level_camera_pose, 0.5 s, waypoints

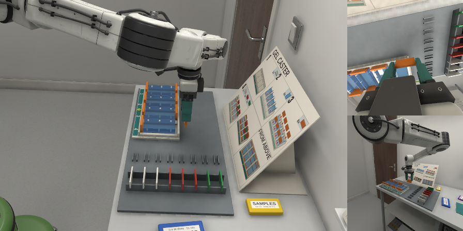R 66 593 884, 0 100 -7, 0 -7 -100, 55. Base. Camera 707, 3 57 82, 100 -5 0
R517648471500600493500493400055 B500500500

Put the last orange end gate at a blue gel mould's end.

R510651478500600493500493400049
